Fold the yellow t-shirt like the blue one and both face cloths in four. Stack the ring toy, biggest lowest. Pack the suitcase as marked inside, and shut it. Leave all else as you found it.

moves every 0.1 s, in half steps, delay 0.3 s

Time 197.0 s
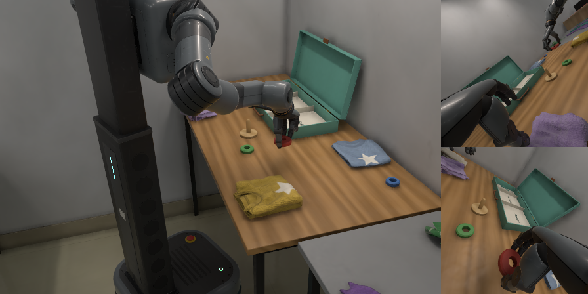C529 R542654544500600500543500590051t518510624i526578625m506577625r486543556e486573453 L472650658541591488413542525069t517496623i527410624m506410625r484410621e366560665

R475498587500472500500e585532545
R473498583502476499500
R468498580502480499500
R464498574503482501500
R462498568501484502500t500512499
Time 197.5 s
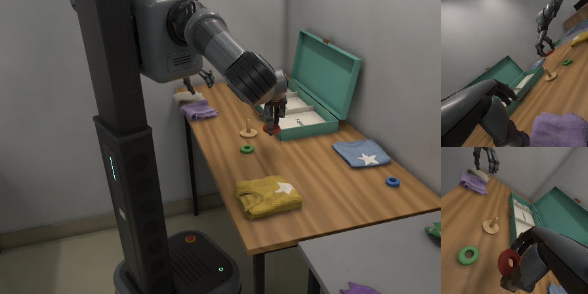C529 R535654567500600499518501598051t518511624i526579625m506577625r486543556e515574461 L472651658540591488413542525069t517496623i527410624m506410625r484410621e366560665

R462498562500486500500e505574547
R460498558502488499500
R461498553502488499500
R463500546500490500500
R465500541501492502500
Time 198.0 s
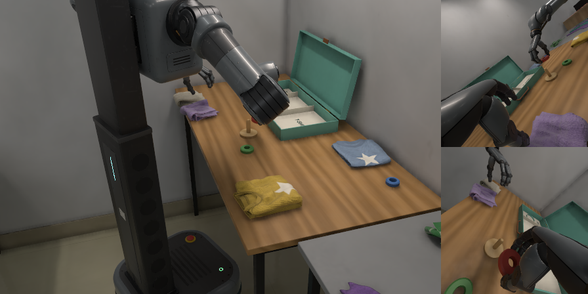C529 R526653586500600500502500600051t518511624i526579625m506577625r486543556e522593474 L472651658541591488413542525069t517496623i527410624m506410625r484410621e366560665

R476500529501494502500
hold
hold
hold
R502504499
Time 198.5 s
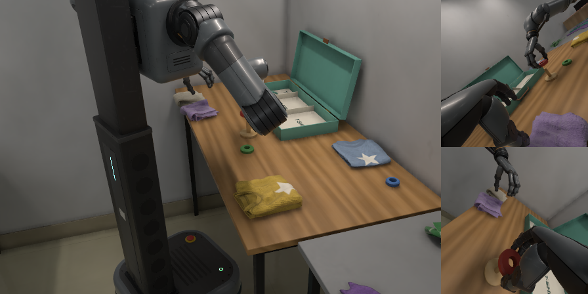C529 R517653598500600500493500600051t518511624i526579625m506577625r486543556e523605485 L472651659541591488413542525069t517496623i527410624m506410625r484410621e366560665

R503510503
R503514503t499511499
R501516502
R500520500
R500520500
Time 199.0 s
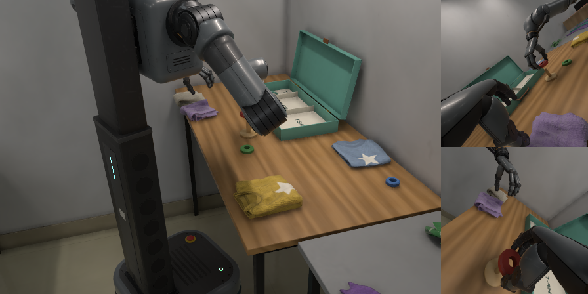C529 R517654598500600500493500600051t518511624i526579625m506577625r486543556e523605485 L472650658541591488413542525069t517496623i527410624m506410625r484410621e366560665

R500520500
R500518500
R500516500
R500512500
hold
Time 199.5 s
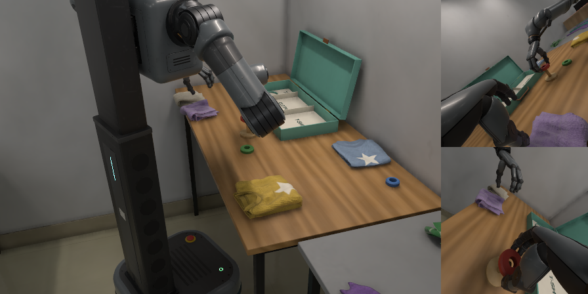C529 R517659599500600500493500600051t516510624i526578624m506577625r486543556e522606486 L472650658541591488413542525069t517496623i527410624m506410625r484410621e366560665

R500502500
hold
Rt502512499
R500500500
R500506500
R500514500
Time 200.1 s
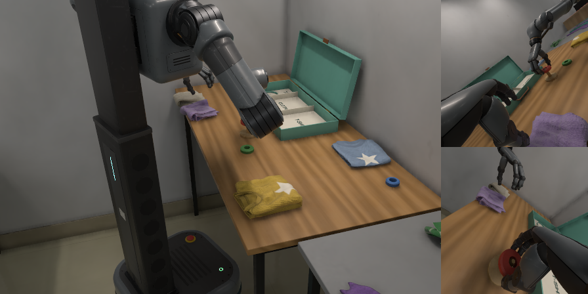C529 R517662599500600500493500600051t516510624i526578624m506577625r486543556e521607486 L472650658541591488413542525069t517496623i527410624m506410625r484410621e366560665

R500522500
R500524500
R502526499
R499526498
R499522498
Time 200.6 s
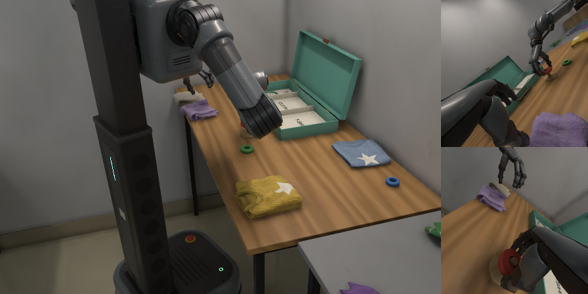C529 R517665599500600500493500600051t517511624i526578624m506577625r486543556e520608486 L472650658541591488413542525069t517496623i527410624m506410625r484410621e366560665

R500518500
hold
hold
R500500500
hold
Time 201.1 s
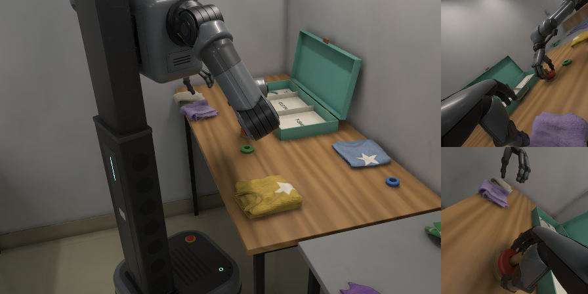C529 R518671599500600500493500600051t517511624i526578624m506577625r486543556e519609487 L472650658541591488413542525069t517496623i527410624m506410625r484410621e366560665

Rt500509499i500496500m500495499
Rt500503500i500499500m500498500
Rt500499500i500501500m500501500
Rt500499500i500501500
Rt500498500i500502500m500502500
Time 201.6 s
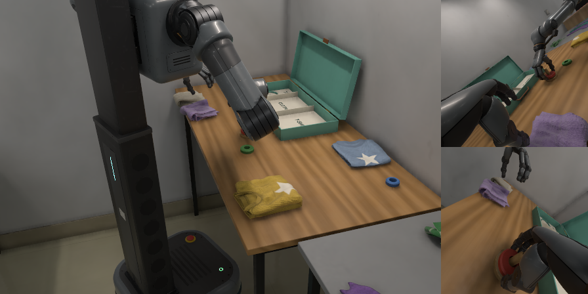C529 R517672599500600500493500600051t517510624i526579625m506577625r486543556e519609487 L472650658541591488413542525069t517496623i527410624m506410625r484410621e366560665

R500498500t500498500i500503500m500503500
Rt500495500i501506500m500507500r500499502
Rt500492500i501510500m500512500r500499505
Rt500495500r500498506
Rr500498506
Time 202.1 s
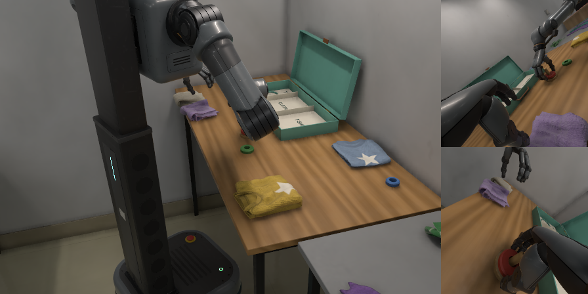C529 R517672599500600500493500600057t517507624i527582625m506580625r486543556e519609487 L472650658541591488413542525069t517496623i527410624m506410625r484410621e366560665

Rr500499505
hold
Rr500500502
hold
Rr500500501
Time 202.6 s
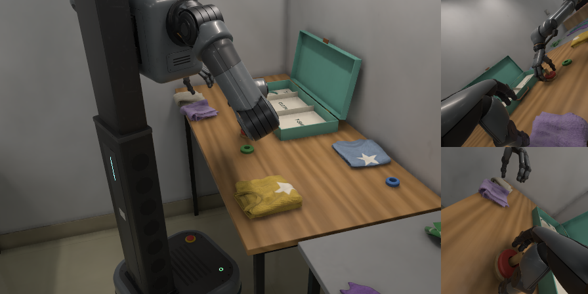C529 R517672599500600500493500600073t517502624i528591625m506591625r487540564e519609487 L472650658541591488413542525069t517496623i527410624m506410625r484410621e366560665

Rt500501500
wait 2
Lt500502500i500497501m500499500r500501500
Lt500507500i501493501m500494500r501516497
Lt500512500i501488500m500489501r503541479
Lt500514498i501488498m500486500r503544460
Li501492498m500489499r502530456
Lr500510471
Lm500497500
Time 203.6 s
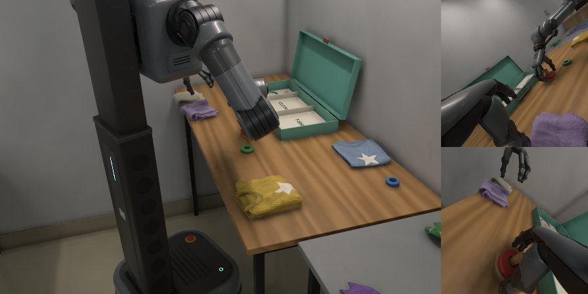C529 R517672599500600500493500600073t517502624i528591625m506591625r487540567e519609487 L472650658541591488413542525084t517503624i528402625m506404625r485431615e366560665

Lr500501494
Lr500500496
hold
R500496500t500502500i500498500m500498500 Lt500491502i499506501m500502500
R500476500i500499500m500499500 Lt500487502i499512501m500508500r500500499
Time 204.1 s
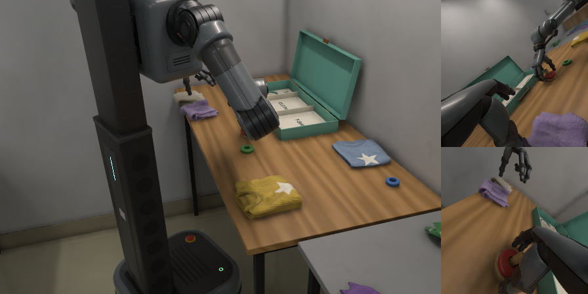C529 R517672599500600500493500600073t517502624i528591625m506591625r487540567e519609487 L472650658541591488413542525096t517512621i529394623m506393625r487460570e366560665

R500452500t500506500i500497500m500497499r500500499 Li499513501m500512500
R500440500t499503500i500497500m500497500r500501500 Lt500493501i499506500m500512500
R500438500t500504500r500500499 Lt500495500i500502500m500501500
R500450500t499500500r500500501 Lt501483500i499508500m500504500r500500498
R501462497500502500500t500499500 Lt500499500i500501500m500501500r500499500
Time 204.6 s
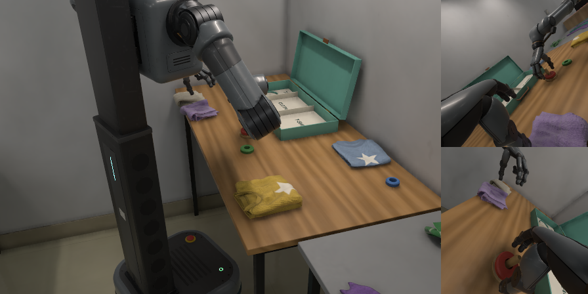C529 R517666599500600500493500600068t517505624i527589625m506590624r487540567e520608486 L472650658541591488413542525082t517501623i528405625m506400625r487460567e366560665

R509478490500508500500t500499500 Lm500504500r500500501
R519488481500512500500 Li500497500r500500501
R531494468500516500500
R548494454500518500500
R562496439500518500500
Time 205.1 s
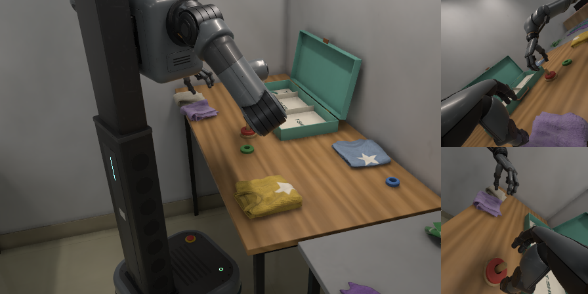C529 R518654598500600500496500600064t517506624i527587625m506587625r487540567e522605484 L472650659541591488413542525070t517494624i528409625m506407625r487460566e366560665

R571496429500518500500
R576498426500518500500
R580498424498520501500
R577500427497520499500
R572500433499520498500 L501500497
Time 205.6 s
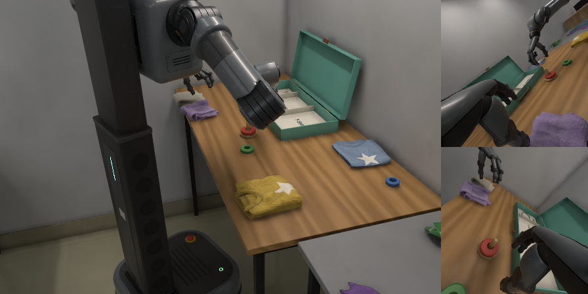C529 R532653584500600501512499599064t517506624i527587625m506587625r487540567e520592472 L472650658541591488413542525072t517497624i528409625m506408625r487460567e366560665

R570500434500520500500 L509500482501502502500
R569500436500520500500 L518500464502504506500
R569504436499520498500 L524500452503504509500
R569504436499520498500 L528500444503506509500
R569504436500520500500 L532500438503506509500
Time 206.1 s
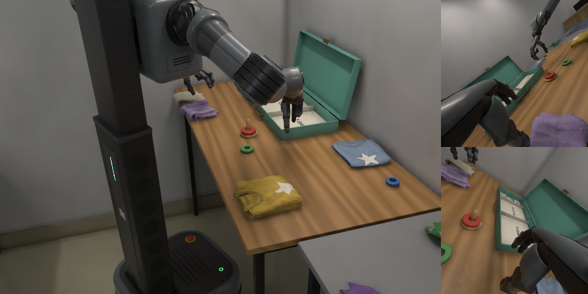C529 R552653565500600500530500595064t517506624i527587625m506587625r487540567e518573463 L473650657540591488413542525072t517497624i528409625m506408625r487460567e366561665

R569504436500520500500 L534500432504508511500
R569504436498520501500 L536500426505508513500
R570504438498520501500 L538502424505508513500
R569506441499520498500 L540500419505508513500e532584495
R567506443499520498500 L541500416505510513500e545588495
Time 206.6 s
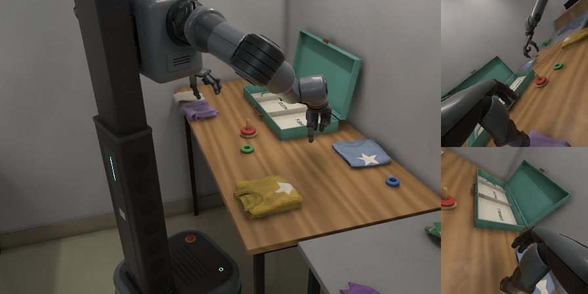C529 R571654547500600501548499588064t517506624i527587625m506587625r487540567e517562460 L480651641531595489411533531072t517497624i528409625m506408625r487460567e368570666

R566506446500518500500 L542500412504510511500e558588495
R567504448500518500500e515496508 L542502412504510511500e566592488
R566506450500518500500 L542502412506510511500e575594479
R560508452500516500500 L542502412506510511500
R559508455497516499500 L540502412506508511500
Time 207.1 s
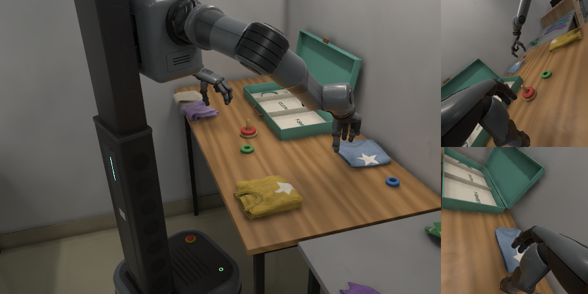C529 R589655531500600501563500578064t517506624i527587625m506587625r487540567e520557462 L490652619519598492410520539072t517497624i528409625m506408625r487460567e379592665

R557508457497516499500 L541502414504508511500
R554510460500514500500 L539502417503508509500
R553510463500512500500 L539504421505508509500
R550508466499512498500 L537508428504506507500
R546508467499512498500 L533512434501504504500
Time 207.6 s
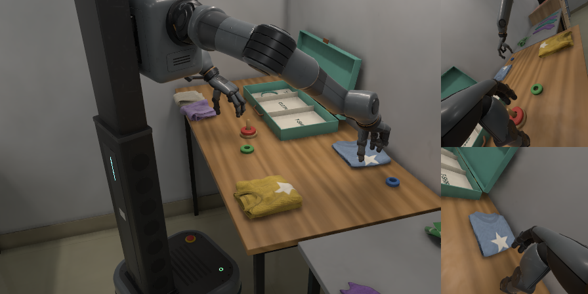C529 R605657519500600500574500567064t517506624i527587625m506587625r487540567e524560464 L501653596508600496412509547072t517497624i528409625m506408625r487460567e401615657

R540508469500512500500 L528518440501502502500
R538506474500510500500 L528524444501500502500
R525504485 L526524453501500502500
L521522461501500502500
L511514475
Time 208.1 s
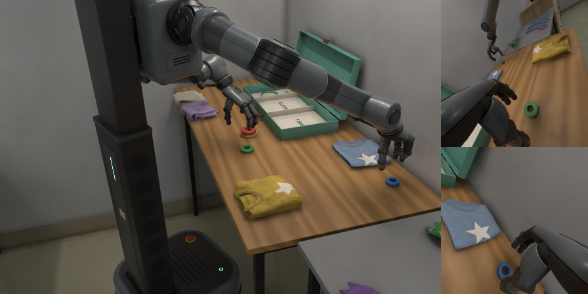C529 R618660509500600501581500558064t517506624i527587625m506587625r487540567e527568467 L510656576502600499414502552072t517497624i528409625m506408625r487460567e421625645

L503504490
hold
R500498500
R500502500 L501502502
R496524501 L504524505
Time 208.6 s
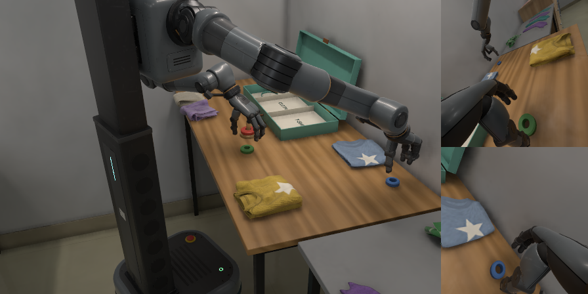C529 R622660507500600501583500556064t517506624i527587625m506587625r487540567e528570468 L515660568500600500414500552072t517497624i528409625m506408625r487460567e427627638

R491552503 L507550508
R492566503 L504564507
R496564501 L501562502
R500540500 L500540500
R500516500 L500514500
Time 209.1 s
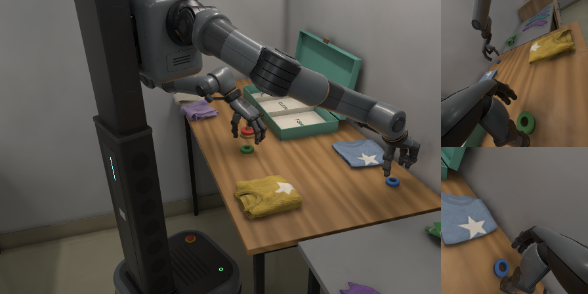C529 R620668508500600500582500557064t517506624i527587625m506587625r487540567e527577470 L516667569500600500414500552072t517497624i528409625m506408625r487460567e426627638

hold
L498500501
hold
hold
Rt500505500i500495500m500495500 Lt500496500i500505500m500505500
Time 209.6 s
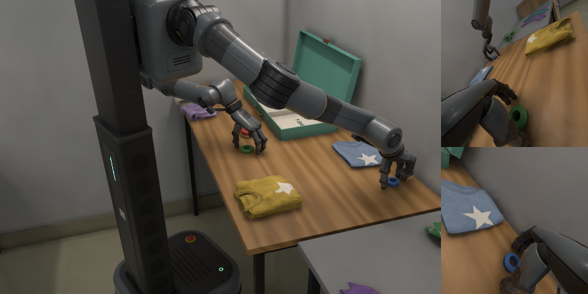C529 R620675508500600501582500557064t517506624i527587625m506587625r487540567e528581472 L516674569500600500414500552072t517497624i528409625m506408625r487460567e425627637

L500502500
Ri500495500m500495500 L501502502t500496500i500505500m500505500
Rt500504500i500495500m500495500 Lt500496500i500505500m500505500
Rt500504500i500495500m500495500 L501502502t500496500i500505500m500505500
R500502500t500504500i500495500m500495500 Lt500496500i500505500m500505500
Rt500504500i500495500m500495500 Lt500496500i500505500m500505500
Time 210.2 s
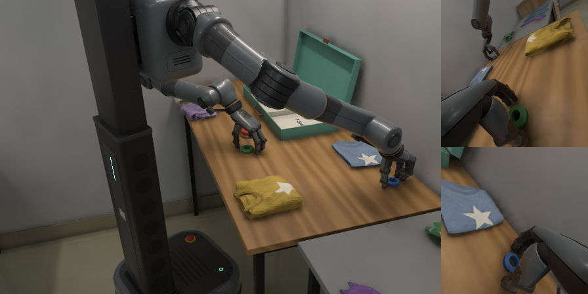C529 R620675508500600500582500557055t517511624i527582625m506583625r487540567e528581472 L516675569500600500414500552064t517494624i527413625m506413625r487460567e425627637

R500500500500502500500t500504500i500495500m500495500 Lt500496500i500505500m500505500
Rt500504500i500495500m500495500 Lt500496500i500505500m500505500
Rt500504500i500495500m500495500 Lt500496500i500505500m500505500
Rt500504500i500495500m500495500 Lt500496500i500505500m500505500
Rt500504500i500495500m500495500 Lt500495500i500505500m500505500
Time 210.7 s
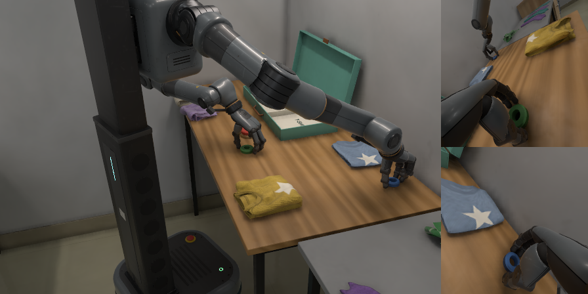C529 R620675508500600500583500556042t517516624i526574625m506575625r487540567e528581472 L516675569500600500414500552052t517489624i526421625m506420625r487460567e425627637

R500496500t500502500i500499500m500499500 L500500500t500499500i500501500m500505500
R500476500500498500500t500507499i500498499m500498499r500500498 L500490500i500499500m500505500
R498456501500494500500t501511498i500497499m500497498r500500497 L500476500t500497500i500502500m500501500
R494448502500492500500t501512498i500496499m500495498r500500497 L499466503t501492499i500504499m500502499r500500499
R489452504500490500500t501512498i500494499m500494498r500500497 L499464503t501488499i500506499m500504498r500500497
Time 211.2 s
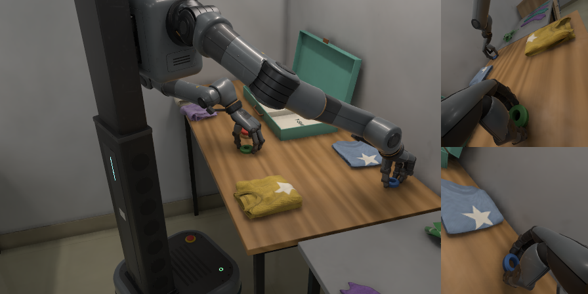C529 R620675508500600500583500556035t517518624i526569625m506570625r487540567e527581472 L516675569500600500414500552044t517487624i526427625m506427625r487460567e425627637

R477456512500484500500t501511498r500500497 L499462504t501488499m500505498
R460464524498478501500r500500497 L502462506t500488499i499507499m500506498r500500497
R441468537498474501500r500500497e488442483 L500460513r500500497
R423470547500472500500e489434485 L499460522r500500497
R412476553501472502500r500501497e490434491 L500460532t501488499r500500497e501496510
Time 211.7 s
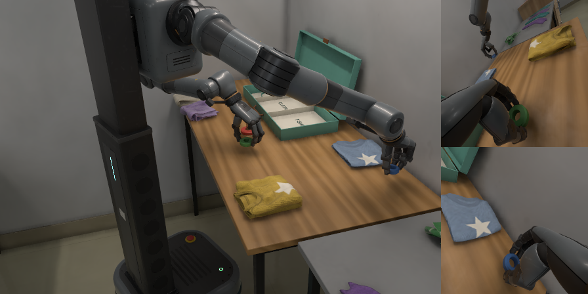C529 R618663509500600500578499563033t517520624i526570625m506570625r487540563e526571467 L516667570500600500414500552042t517486624i526427625m506428625r487460564e426627639

R409482556501472502500e492438496 L501464542e501490529
R414490552501470502500e493456498 L501474546r500499497
R421494548501470502500r500501498e493472498 L503482547
R428496543500470500500e490488495 L503490546
R431496540500470500500e492494496 L502496544r500499499
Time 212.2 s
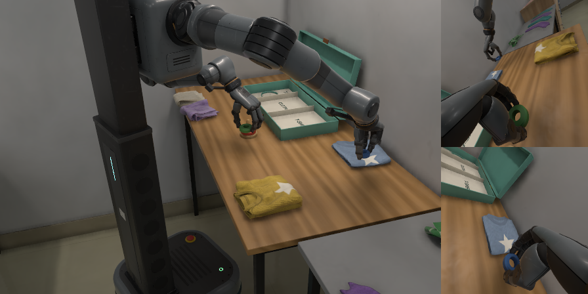C529 R597655521501600500559500580033t517521624i526570625m506570625r487541558e524554464 L516656576500600500414500552042t516486624i526428625m506428624r487460560e426625643

R433498538501470502500e489498493 L502498544
R437496538501472502500 L503498541
R442498534500476500500 L505500539
R447500531500478500500 L505500539
R454500526501480502500 L503500535
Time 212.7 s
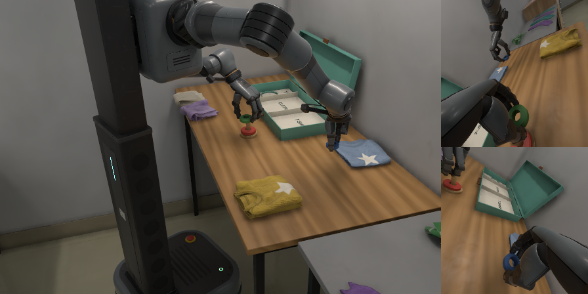C529 R578654533500600500534500594033t517521624i526570625m506570625r486542556e522548464 L517653589501600500414500552042t516486624i526428625m506428624r487458557e424621651

R461500522501484502500e503496501 L503500528
R477498514 L501500516
R493500504500496500500
hold
hold
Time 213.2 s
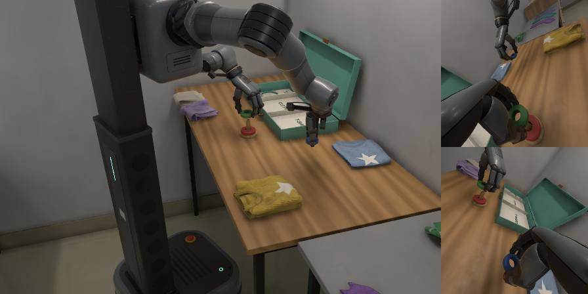C529 R564654541500600500515500599033t517521624i526570625m506570625r486542556e522548464 L518653598500600500414500552042t516486624i526428625m506428624r487458557e422618656

hold
L500500500
L501504502
L503508503
L505512503
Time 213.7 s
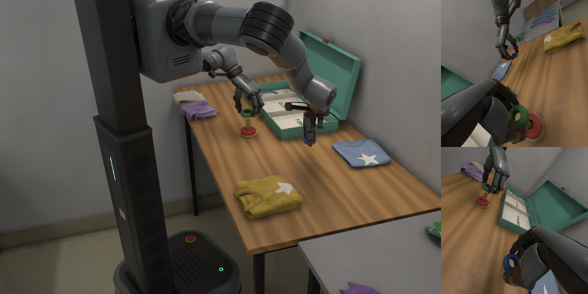C529 R563654542500600500513500599033t517521624i526570625m506570625r486542556e522548464 L518653599500600500414500552042t516486624i526428625m506428624r487458557e421618657

L504514501
L502516499
L500518500
L500518500
L500518500
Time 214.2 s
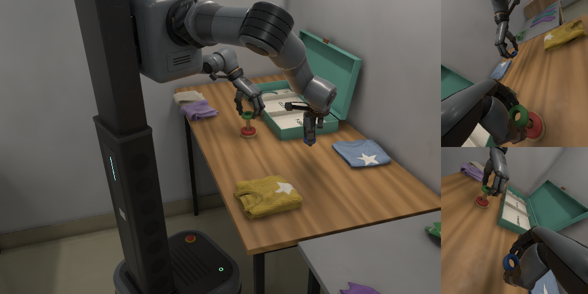C529 R563654542500600500513500599033t517521624i526570625m506570625r486542556e522548464 L519656600500600500414500552042t516486624i526428625m506428624r487458557e422618657

L498518501
L500514500
L500510500
Lt502488499m500505499r500499499
hold
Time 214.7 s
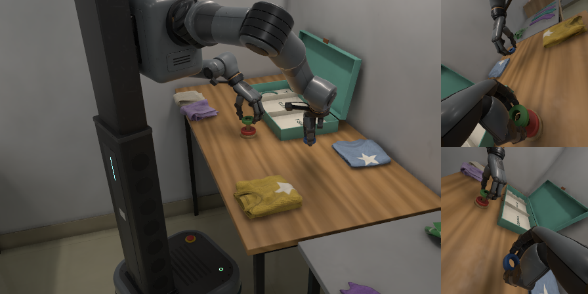C529 R563654542500600500513500599033t517521624i526570625m506570625r486542556e522548464 L519661600500600500414500552042t516486624i526428625m506428624r487458557e421619656

hold
L500506500
L499514503
L499520503
L498522501
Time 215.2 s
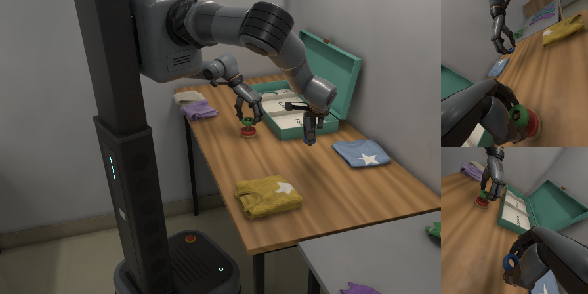C529 R563654542500600500513500599033t517521624i526570625m506570625r486542556e522548464 L519662600500600500414500552042t517486624i526427625m506428625r486457556e420619655

L500520500
L500518500
L500510500
hold
hold
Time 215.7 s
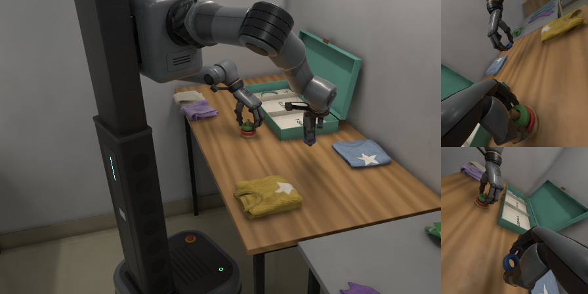C529 R563654542500600500513500599033t517521624i526570625m506570625r486542556e522548464 L519667600500600500414500552042t517486624i526427625m506428625r486457556e420620655

Lt500494499i500503499m500502499
Lt500501500i500501500m500501500
Li500499500m500499500
Lt500501500i500498500m500498500
Lt500501500i500497500m500497500
L500500500t500502500i500497500m500496500
Lt500507500i501490500m500486500r500502504
Lt500505500m500484500r500503506
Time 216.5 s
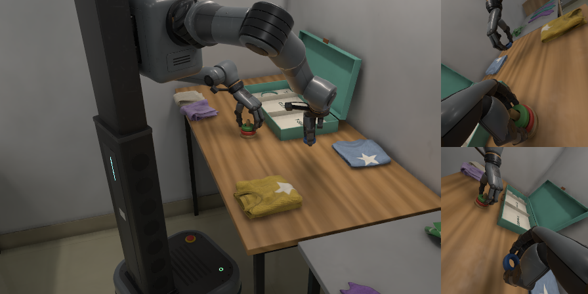C529 R563654542500600500513500599033t517521624i526570625m506570625r486542556e522548464 L519668600500600500414500552045t517489624i526426625m506428624r486457556e420620654

Lt500501500m500491500r500502507
Lm500499500r500501506
Li500499500r500500504
hold
Lr500500501
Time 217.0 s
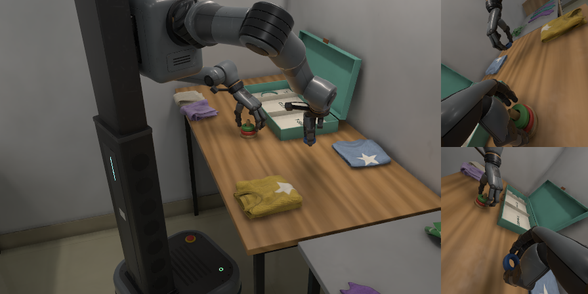C529 R563654542500600500513500599033t517521624i526570625m506570625r486542556e522548464 L519668600500600500414500552062t517493624i527416625m506413624r487460563e420620654

Lr500500501
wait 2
L500474500
L500450500
L500442500
L499446503
L496458506499498498500
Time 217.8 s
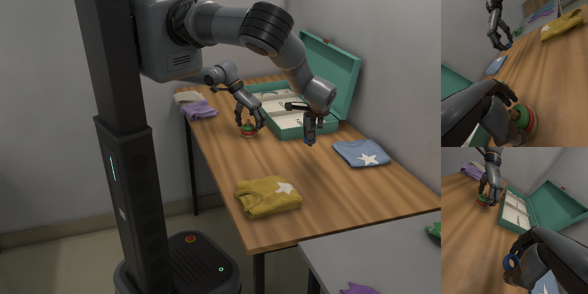C529 R563654542500600500513500599033t517521624i526570625m506570625r486542556e522548464 L519664600501600500414500552061t517492624i527415625m506414624r487460567e420619655

L491474511497498497500
L476486529496498495500
R497498503 L459492548496496493500
R485498518500498500500 L445494567495496491500
R471498533500496500500 L437494581494496489500
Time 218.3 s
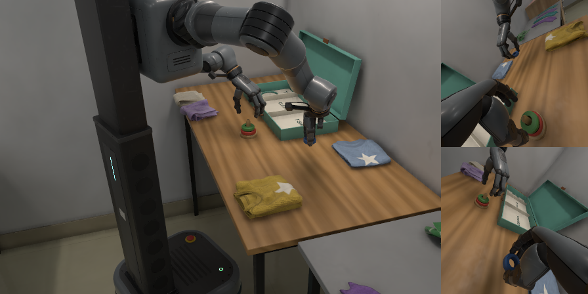C529 R563654542500600500513500599033t517521624i526570625m506570625r486542556e522548464 L518654601502600499414502551061t517492624i527415625m506414624r487460567e419618658

R464498544500494500500 L436496585494496489500
R458498550500492500500 L439498582495494491500
R454498556502492499500 L445498576495494491500
R448498560502492499500 L452496569495496491500
R446498565500492500500 L454498569495496491500
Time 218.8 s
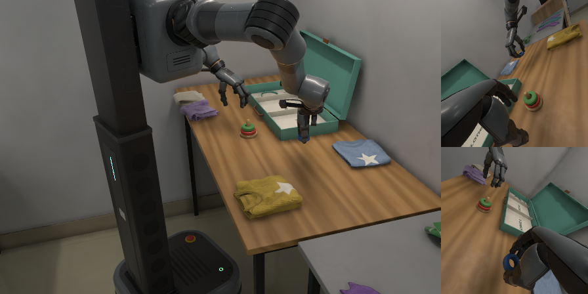C529 R559654548500600500511500599033t517521624i526570625m506570625r486542556e525546467 L504652619511599495413512547061t517492624i527415625m506414624r487460567e395605666

R444498572500490500500 L455498568495496491500
R442498572500490500500 L459500565495496491500
R440498573502490499500 L462500562497496491500
R443500570502492499500 L467500551496496493500
R445500567 L471502546496496495500
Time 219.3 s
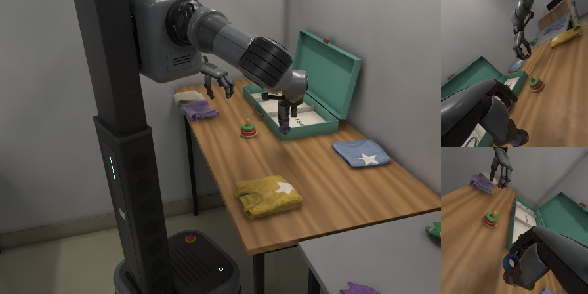C529 R545653565500600500503500600033t517521624i526570625m506570625r486542556e521568464 L491651638520598490413522543061t517492624i527415625m506414624r487460567e379580672

R457500553500496500500 L480502541499496496500e537422523
R469498538 L485500530
R475500532 L487498523499498498500
R473500532 L486500515497500497500
R467500539501498502500 L492500507
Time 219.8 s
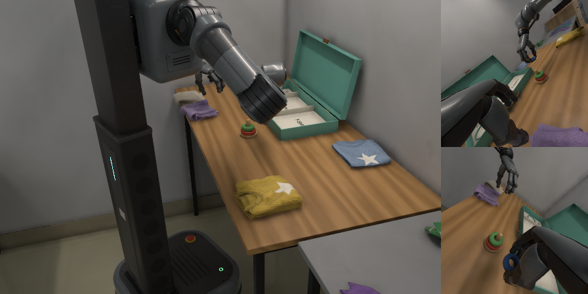C529 R530653583500600500496500600033t517521624i526570625m506570625r486542556e521591472 L483651652527596488413529539061t517492624i527415625m506414624r487460567e383555679

R461500547500496500500 L496502501
R463500546500496500500
R467500539
R480500522
hold
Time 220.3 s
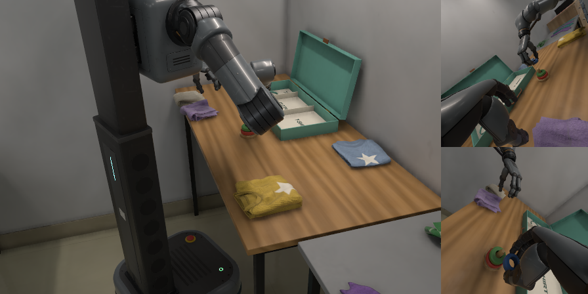C529 R522653593500600500494500600033t517521624i526570625m506570625r486542556e520602480 L481650656528595487413531538061t517492624i527415625m506414624r487460567e385549680

hold
hold
R500504500
R498510501
R498514501
